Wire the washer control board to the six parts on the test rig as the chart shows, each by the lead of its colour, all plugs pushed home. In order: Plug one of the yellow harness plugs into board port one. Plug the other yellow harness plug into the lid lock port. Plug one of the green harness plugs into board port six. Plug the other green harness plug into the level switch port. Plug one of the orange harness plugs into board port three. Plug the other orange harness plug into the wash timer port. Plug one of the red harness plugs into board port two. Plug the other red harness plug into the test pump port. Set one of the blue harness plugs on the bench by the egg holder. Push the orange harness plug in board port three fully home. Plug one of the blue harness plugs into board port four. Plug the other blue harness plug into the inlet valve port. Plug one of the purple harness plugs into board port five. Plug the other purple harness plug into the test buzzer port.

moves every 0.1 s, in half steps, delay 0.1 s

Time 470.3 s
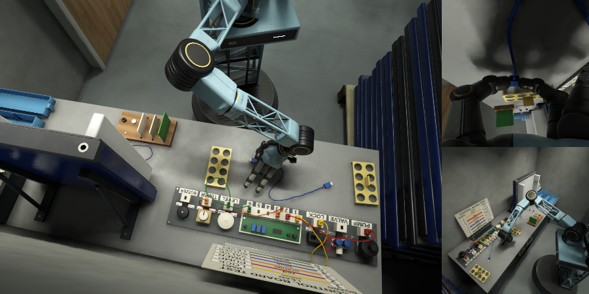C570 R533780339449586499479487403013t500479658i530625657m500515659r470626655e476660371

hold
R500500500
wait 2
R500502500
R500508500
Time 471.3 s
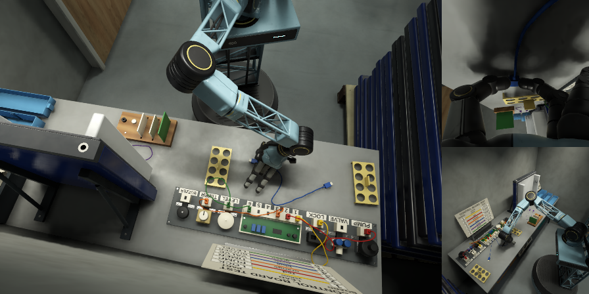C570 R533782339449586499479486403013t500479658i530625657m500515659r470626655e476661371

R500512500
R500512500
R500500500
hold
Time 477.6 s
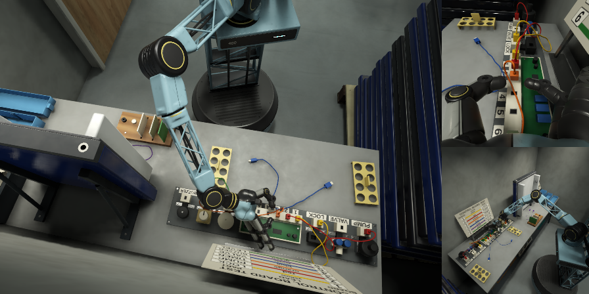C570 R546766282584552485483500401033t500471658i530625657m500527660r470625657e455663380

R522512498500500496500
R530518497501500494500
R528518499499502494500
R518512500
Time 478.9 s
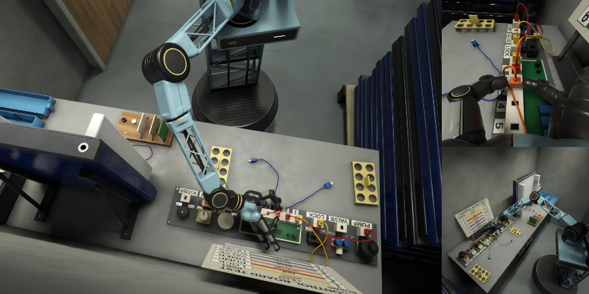C570 R552769282586549484482500402025t500474658i530625657m500522660r470625657e456668378

Rt500503499m500495500
Rt500504499m500495500
Rm500495500
Rt500502499i500499501m500495498r500499501
Rt500509495i500496503m500485491r500496503
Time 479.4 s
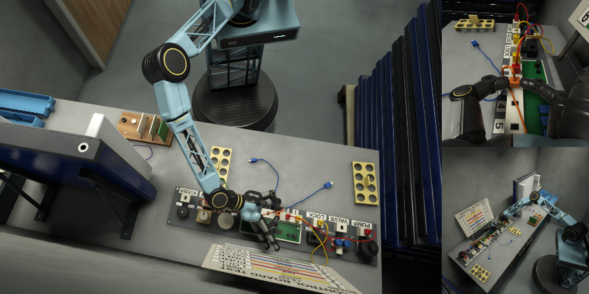C570 R552769282586549484482500402017t500477658i530625657m500518661r470625657e456668378

Rt500515491i500493506m500475483r500493506
Rt500517489i500493506m500473481r500493506
Rt500518490i500492506m500471481r500492506
Rt500517491i500492506r500492506
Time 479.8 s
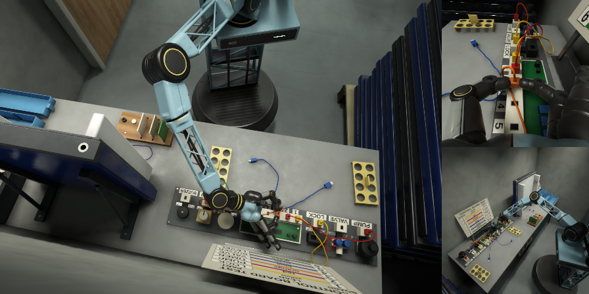C570 R552769282586549484482500402014t500479657i530620661m500516660r470620661e456668378

Ri500492506r500492506
Ri500492505m500470480r500492505
Ri500492505r500492505
hold
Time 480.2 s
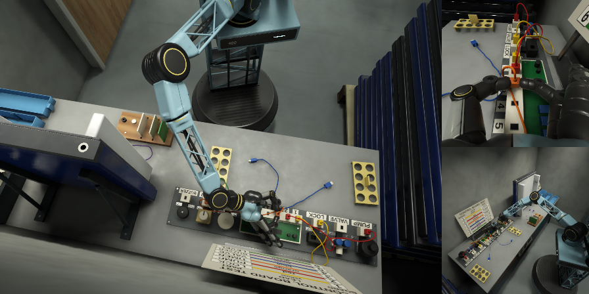C570 R552769282586549484482500402014t500480657i530609669m500517660r470609669e456668378

Ri500494503r500494503
hold
Ri500495502r500495502
Ri500495502r500495502
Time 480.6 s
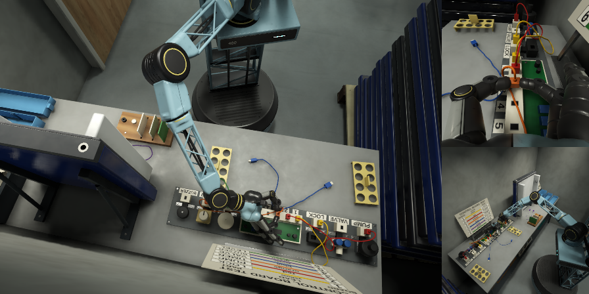C570 R552769282586549484482500402014t500480657i530601673m500517660r470601673e456668378

Ri500495502r500495502
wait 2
Ri500514492r500514492
Ri500518490r500518490
Ri500517489r500517490
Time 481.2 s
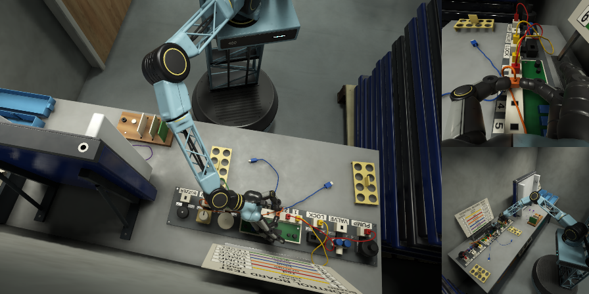C570 R552769282586549484482500402014t500480657i530598674m500517660r470598674e456668378

Ri500516488r500516488
Ri500513490r500514489
Ri500508494
Ri500505496
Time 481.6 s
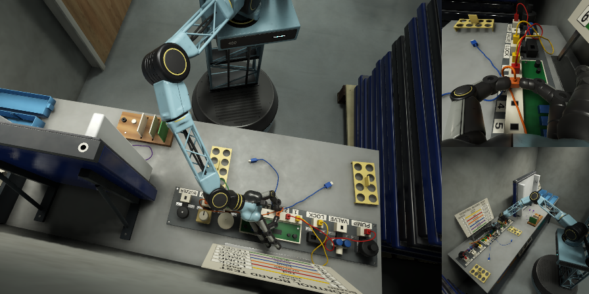C570 R552769282586549484482500402014t500480657i530621660m500517660r470621660e456668378

Ri500503497r500502498
hold
hold
R500496500
R500492500
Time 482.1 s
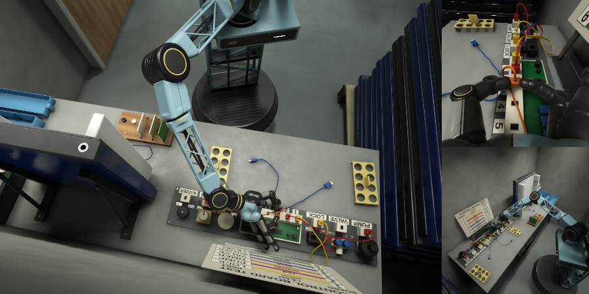C570 R552769282586549484482500402014t500480657i530626655m500517660r470626655e456668378

R498482502
R492472503
R481466506
R473464509
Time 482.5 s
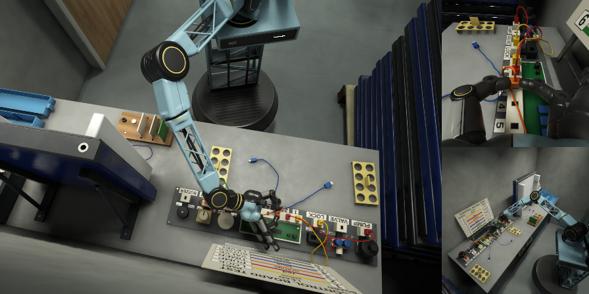C570 R551766282586548484482500402013t500480657i530626655m500517660r470626655e455667379

R470466519500498498500
R473470528
R484482539
R495492548
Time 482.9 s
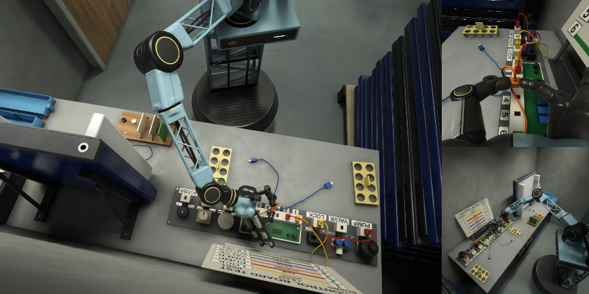C570 R546760285586548485482500402013t500480657i530626655m500517660r470626655e451661383

R502498544
R501498532
R502498516
hold
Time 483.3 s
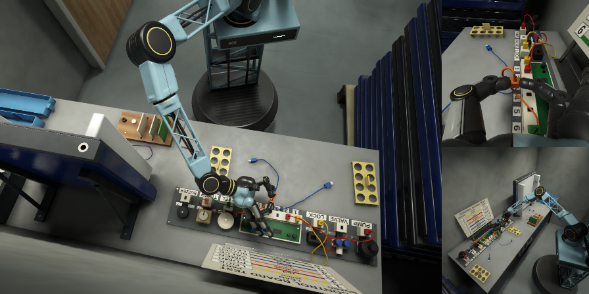C570 R545759293586548484482500402013t500480657i530626655m500517660r470626655e446657388

hold
hold
hold
R498496504501504508500
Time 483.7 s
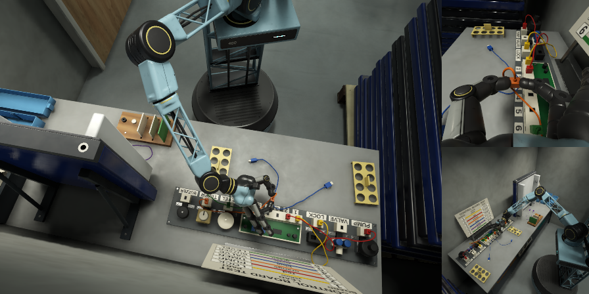C570 R546759294587548485483500401013t500480657i530626655m500517660r470626655e446657388

R495492506504508519500
R493482509507514533500e539404514
R491480513510518541500e557384518
R488476515514522546500e579374518
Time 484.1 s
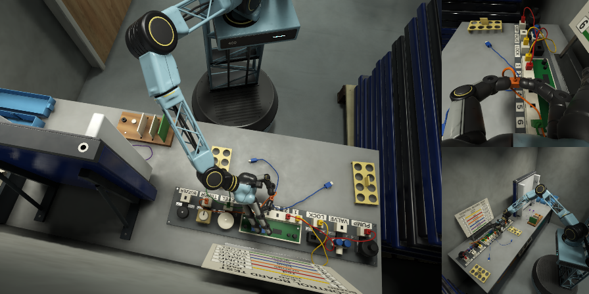C570 R545758295580557482478501403013t500480657i530626655m500517660r470626655e449647389

R491478513516522546500e605372514
R493482513516522546500e628380511
R495484512518522546500e638394508
R495486512518522544500e640414506
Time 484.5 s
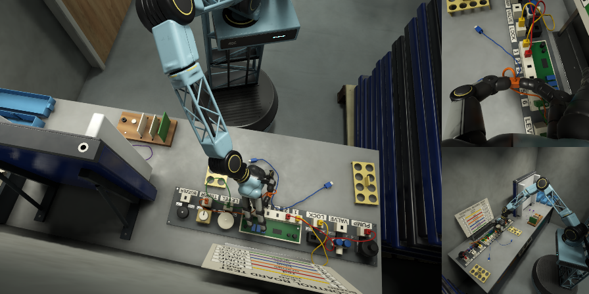C570 R542754298556580478462501407013t500480657i530626655m500517660r470626655e467624392

R497488510520520542500e640432504
R497492512522520540500e635452499
R497490512524522543500e623470496
R495492508522520538500e603484494
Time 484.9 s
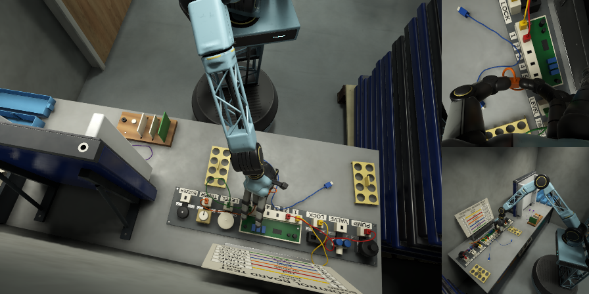C570 R540752300530594483449501414013t500480657i530626655m500517660r470626655e492611393

R495492506517516530500e581494492
R498496504510510519500
hold
hold
